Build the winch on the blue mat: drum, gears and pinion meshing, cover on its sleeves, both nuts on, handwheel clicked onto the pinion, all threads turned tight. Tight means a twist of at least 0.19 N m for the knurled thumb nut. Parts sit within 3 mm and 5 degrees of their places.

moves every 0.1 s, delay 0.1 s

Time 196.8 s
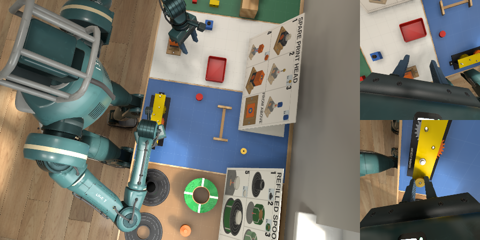C577 R474828306499600500596500529022e457787235 L512800393527594479437500422053e453747466

R500500500500500500500
hold
R500500500500492500500
R501501499500470500500
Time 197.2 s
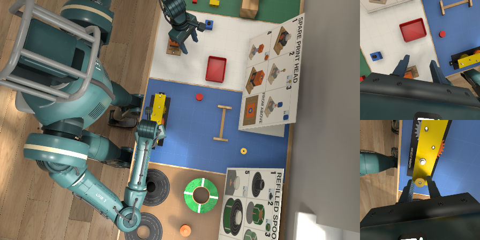C577 R474828306499600500596500529033e457787235 L512800393527594479437500422053e453747466

R501501499500452500500
R501500500500445500500
R500500500500444500500e510482496
R500500500500443500500
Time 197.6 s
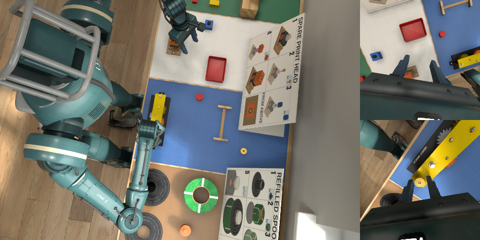C577 R474828306500600500563500578033e459783233 L512800393527594479437500422053e453747466

R500500500500443500500
R500500500500444500500
R500500500500444500500
R500500500500444501500
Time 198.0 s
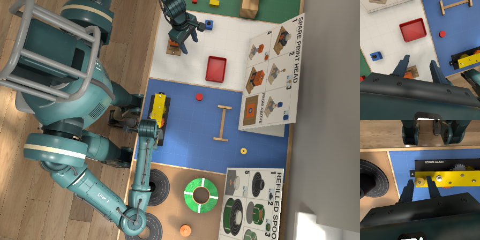C577 R474828306500600500484500599033e463776232 L512800393527594479437500422053e453747466

R500499500500444501500e507485499
R500499500500444500500
R500500500500444500500
R500500500500444500500
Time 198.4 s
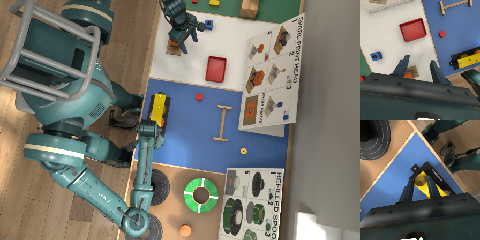C577 R474828306500600500417500555033e465770232 L512800393527594479437500422053e453747466

R501500500500444500500e507483500
R500500500500443500500
R500500500500444500500
R500500500500444501500
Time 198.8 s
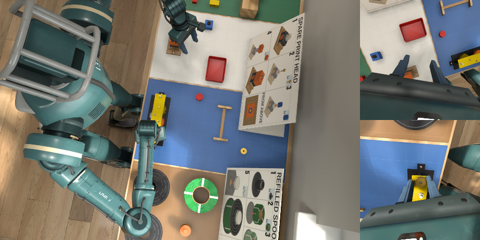C577 R474828306500600500403500475033e468764232 L512801393527594479437500422053e453747466

R500500500500444501500
R500500500500444500500
R500500500500444500500
R500499500500443500500
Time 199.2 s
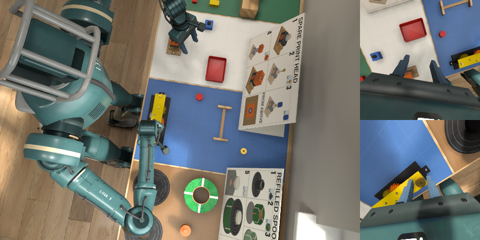C577 R474828306500600500453500412033e470759233 L512800393527594479437500422053e453747466

R500500500500443500500e505485503
R500500500500444500500
R501500501500444500500
R501500500500444500500
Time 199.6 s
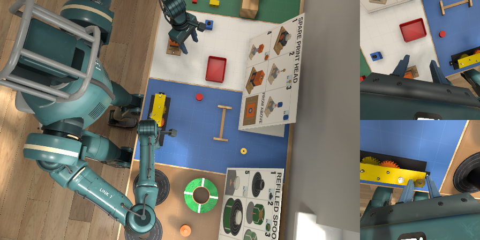C577 R474828306500600500534500406033e472753234 L512800393527594479437500422053e453746466

R500500500500452500500
R499499500500474500500
R500500500500492501500
hold
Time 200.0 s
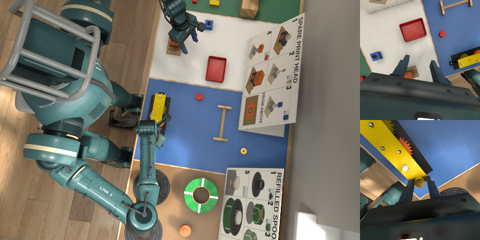C577 R474828306500600500584500445033e473749235 L512800393527594479437500422053e453746466

R500500500500500500482
hold
hold
hold
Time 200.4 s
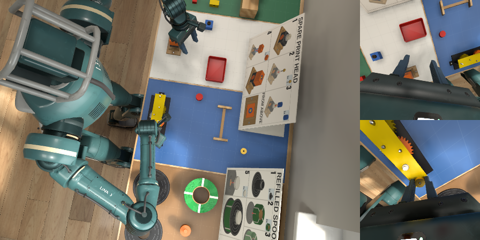C577 R474828306500600500584500446023e473749235 L512800393527594479437500422053e453746466

hold
R501500500500501500492
hold
hold
R501500500500523500500
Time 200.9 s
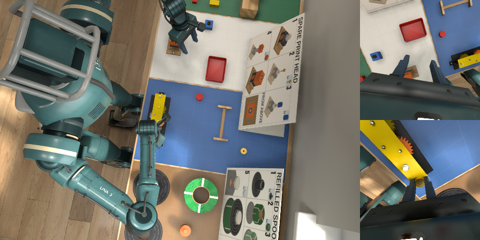C577 R474828306500600500584500446022e473749235 L511800393527594479437500422053e453746466

R501500500500546500500
R501500500500555500500
R501500500500556499500
R501500500500556499500e497509498
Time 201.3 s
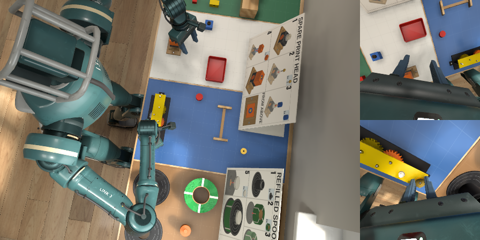C577 R474828306499600500545500411022e472753234 L512800393527594479437500422053e453746466

R500500500500556500500
R500500500500557500500
R500500501500557500500
R500500501500556500500
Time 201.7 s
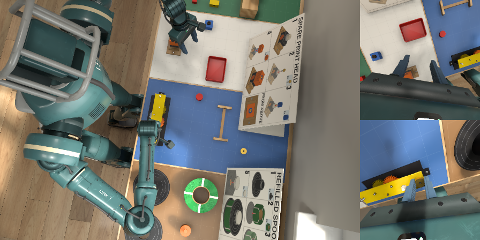C577 R474828306500600500464500407022e470758233 L512800393527594479437500422053e453747466

R500500501500556500500
R501500501500556500500
R501500502500556500500e497511501
R501500502500556500500
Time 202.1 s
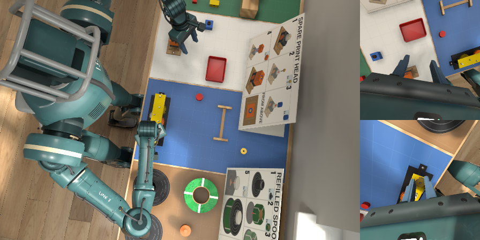C577 R474828306500600500407500464022e468764232 L512800393527594479437500422053e453747466

R501500502500556500500
R501500502500556499500
R502500502500556499500
R502500502500556499500e495512501
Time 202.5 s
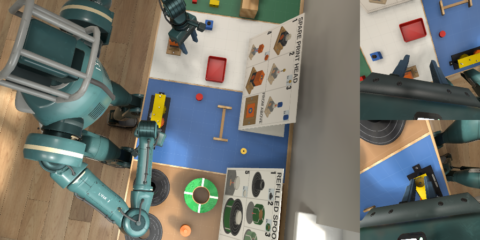C577 R474828306499600500411500545022e466769231 L511800393527594479437500422053e453747466

R502500502500554499500
R502500501500541499500
R502500501500527499500
R502500501500520499500
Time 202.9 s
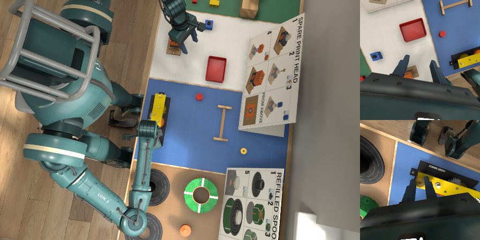C577 R474828306499600500464500593022e463774232 L511800393527594479437501422053e453746466

R502500501500519499500
R502500501500519499500
R502500501500518499500
R502500501500518499500
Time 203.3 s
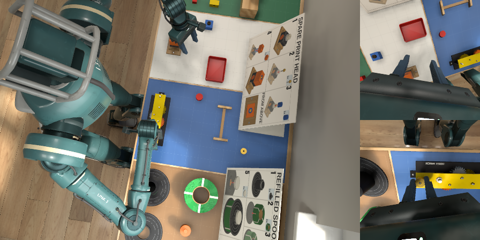C577 R474828306499600500493500600022e462777232 L511800393527594479437500422053e453746466

R502500501500518499500e500502501
R502500500500518499500
R502501500500519499500
R502501500500519499500
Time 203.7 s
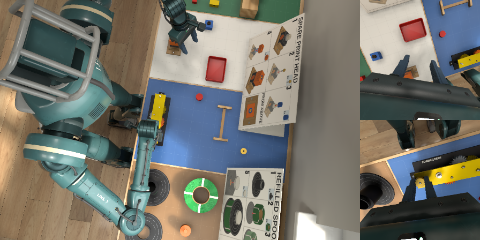C577 R474828306499600500520500598022e461778232 L511800393527594479437500422053e453747466

R502501500499521499500
R502501500499534499500
R502501500500548499500
R502501500500554499500e493513504
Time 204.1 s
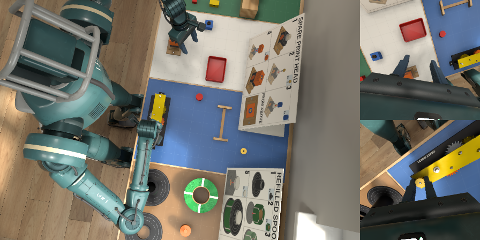C577 R474828306499600500555500584022e460782233 L511800393527594479437500422053e453747466

R502501500499552500500
R502501500499533500500
R501501499500512499500
R501501499500502499500
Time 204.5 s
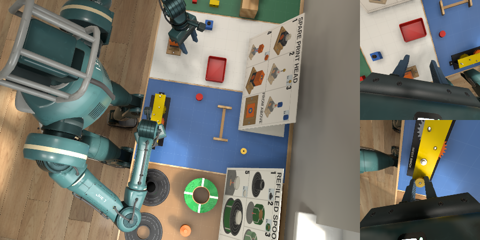C577 R474828306499600500595501531022e457787235 L511800393527594479437500422053e453747466

hold
R500500500500500500500
hold
hold
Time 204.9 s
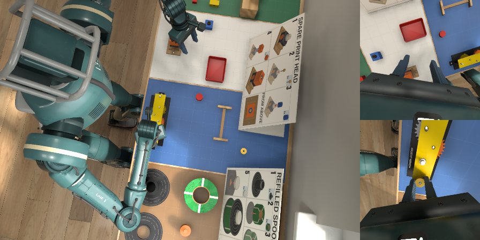C577 R474828306499600500596500528022e456787234 L512800393527594479437500422053e453747466

hold
R500500500500499500511
hold
hold
hold
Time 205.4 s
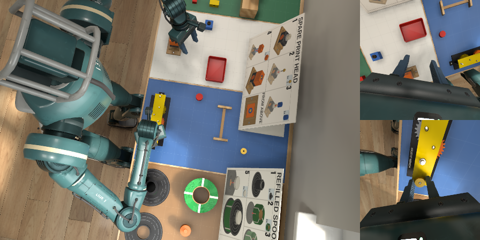C577 R474828306500600500596500529033e457787234 L512800393527594479437500422053e453747466

R500500500500499500500
R501500500500481500500
R501501499500459500500
R501500499500447500500
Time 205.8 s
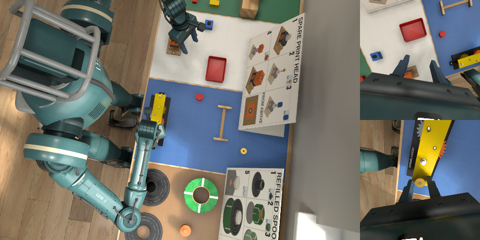C577 R474828306500600500592500539033e457786234 L512800393527594479437500422053e453747466

R500500500500444500500e510483496
R500500501500444500500
R500500500500444500500
R500500500500444500500
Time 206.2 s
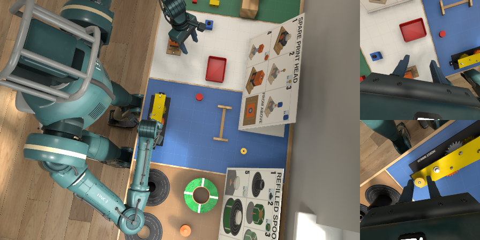C577 R474829306500600500535500594033e461780233 L512801393527594479437500422053e453747466

R500500500500444500500
R500500500500444500500e508483498
R500500500500444501500
R500499500500444501500
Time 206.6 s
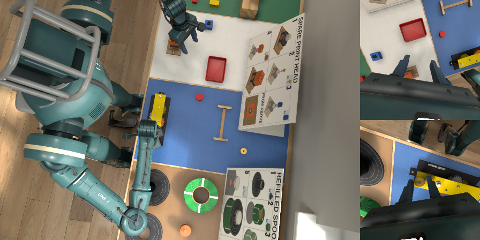C577 R474829306500600500455500589033e464774232 L512800393527594479437500422053e453747466

R500499500500443500500
R500500500500443500500
R500500500500444500500
R500500500500444500500e506485501
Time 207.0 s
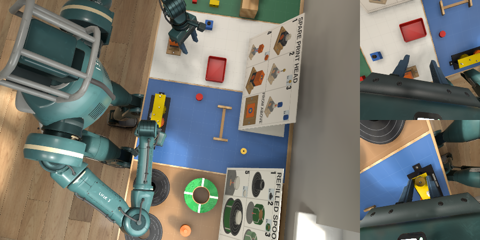C577 R474828306500600500403500526033e467768232 L512800393527594479437500422053e453747466

R500500500500444500500
R500500500500444500500
R500500500500444500500
R500500500500444501500
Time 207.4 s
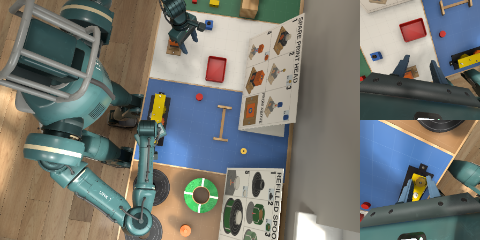C577 R474829306500600500416500446033e469762232 L512800393527594479437500422053e453747466

R500500500500444500500
R501500500500444500500e505486502
R500499500500443500500
R500499500500443500500
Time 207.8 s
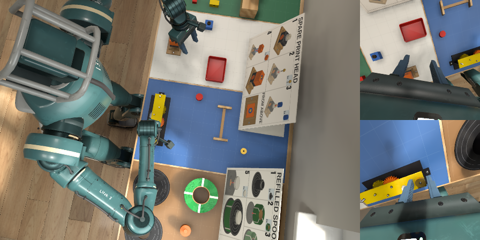C577 R474829306500600500483500402033e471757233 L512800393527594479437500422053e453747466

R500500500500444500500
R500500500500444500500
R500500500500445500500
R500500500500462500500
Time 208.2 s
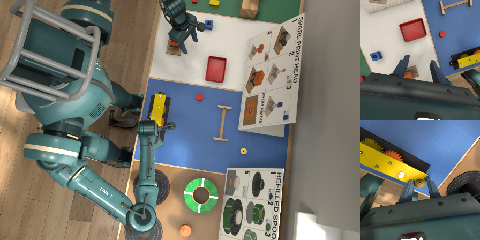C577 R474828306500600500562500421033e473752234 L512800393527594479437500422053e453747466

hold
hold
R500500500500500500481
hold
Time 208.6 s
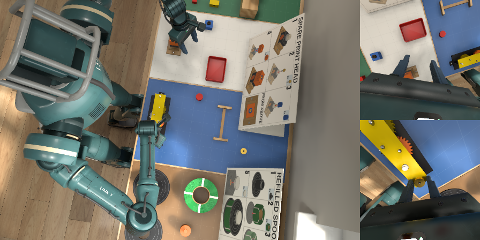C577 R474829306500600500584500446033e473750235 L512800393527594479437500422053e453747466

hold
hold
hold
hold
R501500500500521500500e500501500
